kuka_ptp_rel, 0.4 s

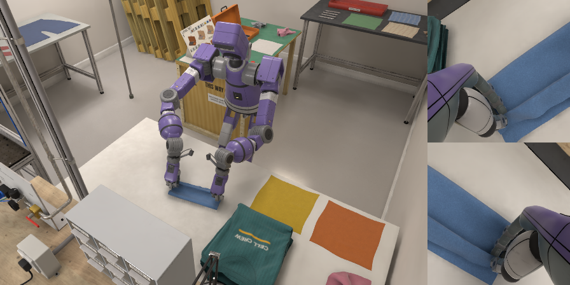R joints 105 18 -93 55 70 -60 40, 653 -90 823, -26 -1 -96, 96 6 -26, 0, tips 16 43 122, 20 56 124, 4 56 123, -12 54 121. L joints 76 10 -30 65 21 -85 26, 638 126 823, -26 -2 -97, -96 -6 26, 0, tips 16 -43 123, 20 -57 125, 4 -57 124, -13 -53 122. Torso joints 413. Base. Camera 1565 534 2067, -68 -31 -67, -40 92 -2

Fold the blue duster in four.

R: PTP_REL {A1 -0.18, A2 -0.16, A3 0.02, A4 -0.38, A5 -0.02, A6 0.18, A7 -0.18}
L: PTP_REL {A1 0.06, A2 -0.09, A3 0.01, A4 -0.50, A5 -0.03, A6 0.37, A7 -0.14}
